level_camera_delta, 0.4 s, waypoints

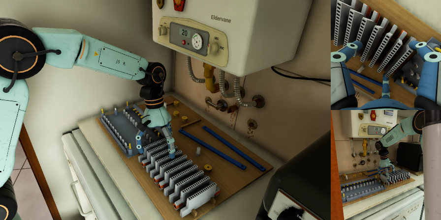R -10 510 581, 13 97 -21, -54 24 81, 115, tips 0 -66 146, 57 33 146, -57 33 146. Base. Camera 580, 1 53 85, 100 -1 0

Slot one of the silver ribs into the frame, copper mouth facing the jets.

R500500500500500500465t500516501i477487499m523487499 B500500500
